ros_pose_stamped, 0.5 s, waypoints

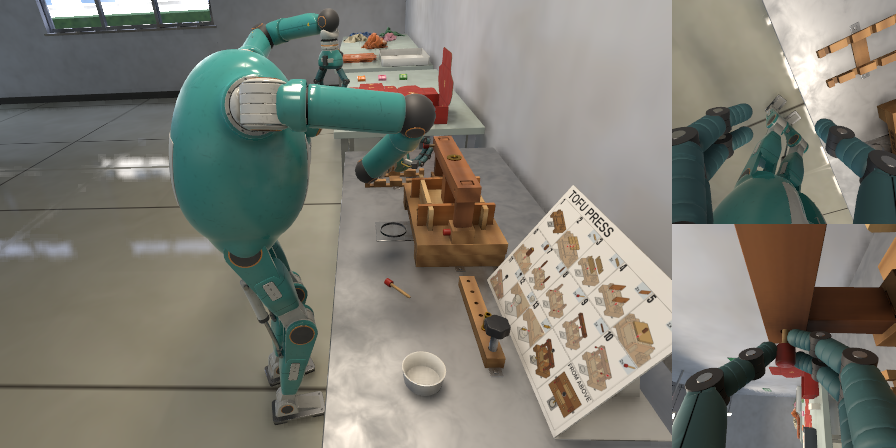R 522 1 955, 94 35 7, 8 -3 -100, 10, tips 0 -14 145, 12 11 146, -12 14 146. L 310 330 1068, 1 0 -100, 71 -70 0, 56, tips 0 37 146, 12 -36 147, -12 -36 146. Base. Camera -41 -1134 1418, 19 84 -51, 97 -25 -5
right_pose: {position: {x: 0.5221, y: 0.0013, z: 0.9549}, orientation: {x: -0.571, y: 0.375, z: -0.433, w: 0.587}}
right_gripper: {position: 0.0098}
right_thumb: {thumb_x: 0.0000, thumb_y: -0.0142, thumb_z: 0.1451}
right_index: {index_x: 0.0115, index_y: 0.0114, index_z: 0.1460}
right_middle: {middle_x: -0.0115, middle_y: 0.0142, middle_z: 0.1464}
left_pose: {position: {x: 0.3100, y: 0.3301, z: 1.0676}, orientation: {x: 0.922, y: 0.386, z: 0.003, w: 0.001}}
left_gripper: {position: 0.0559}
left_thumb: {thumb_x: 0.0000, thumb_y: 0.0369, thumb_z: 0.1456}
left_index: {index_x: 0.0115, index_y: -0.0359, index_z: 0.1468}
left_middle: {middle_x: -0.0115, middle_y: -0.0361, middle_z: 0.1464}
base: {forward: 0.0000, left: 0.0000, turn_left: 0.000}

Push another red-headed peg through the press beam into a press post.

right_pose: {position: {x: 0.5219, y: 0.0014, z: 0.9548}, orientation: {x: -0.575, y: 0.376, z: -0.427, w: 0.589}}
right_gripper: {position: 0.0223}
right_thumb: {thumb_x: 0.0000, thumb_y: -0.0208, thumb_z: 0.1454}
right_index: {index_x: 0.0115, index_y: 0.0194, index_z: 0.1461}
right_middle: {middle_x: -0.0115, middle_y: 0.0207, middle_z: 0.1467}
left_gripper: {position: 0.0562}
left_thumb: {thumb_x: 0.0000, thumb_y: 0.0378, thumb_z: 0.1456}
left_index: {index_x: 0.0115, index_y: -0.0360, index_z: 0.1468}
left_middle: {middle_x: -0.0115, middle_y: -0.0358, middle_z: 0.1464}
